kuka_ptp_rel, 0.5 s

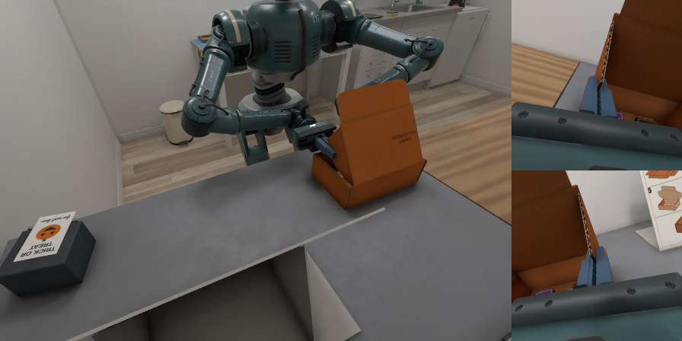R joints 65 37 -103 122 -31 -95 104, 503 -123 115, 100 -7 -1, -7 -100 -4, 2. L joints 80 27 -119 119 -21 -101 116, 507 91 114, 100 3 0, 3 -100 3, 2. Torso joints 377. Base. Camera 903 -503 489, -72 30 -63, 42 91 -5

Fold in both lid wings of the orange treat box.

R: PTP_REL {A1 0.00, A2 -0.17, A3 0.13, A4 -0.38, A5 0.15, A6 0.03, A7 -0.23}
R: GRIP(22.2)
L: PTP_REL {A1 -0.04, A2 0.08, A3 0.03, A4 -0.07, A5 -0.04, A6 0.13, A7 0.02}
L: GRIP(0.2)
